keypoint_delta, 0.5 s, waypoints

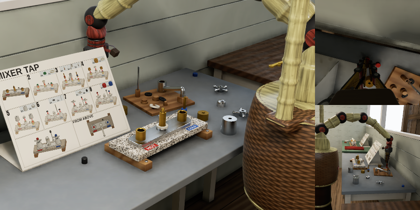R -193 742 1804, 1 100 0, 46 0 89, 6. Base. Camera 810, 2 40 92, 100 -4 0

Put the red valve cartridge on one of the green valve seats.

R505384498503501505497501495 B500500500
